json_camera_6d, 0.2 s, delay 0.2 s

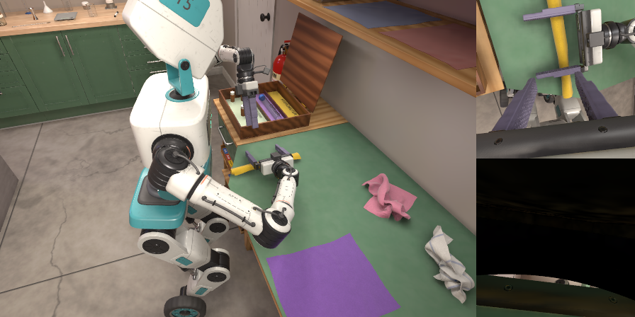R 106 -34 1245, -31 -40 86, -95 21 -24, 128. L 56 -140 1154, 14 94 29, 28 25 -93, 64. Base. Camera 812, -1 -75 -66
{"right": {"position": [0.106, -0.034, 1.245], "rotation": [0.089, 0.890, 0.448, -0.948, 0.213, -0.236], "gripper": 0.128}, "left": {"position": [0.056, -0.140, 1.154], "rotation": [0.950, -0.215, 0.226, 0.277, 0.246, -0.929], "gripper": 0.064}, "base": [0.000, 0.000, 0.000]}

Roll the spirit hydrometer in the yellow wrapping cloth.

{"right": {"position": [0.107, -0.038, 1.240], "rotation": [0.105, 0.881, 0.461, -0.947, 0.230, -0.224], "gripper": 0.128}, "left": {"position": [0.056, -0.140, 1.154], "rotation": [0.950, -0.215, 0.226, 0.277, 0.246, -0.929], "gripper": 0.064}, "base": [0.000, 0.000, 0.000]}
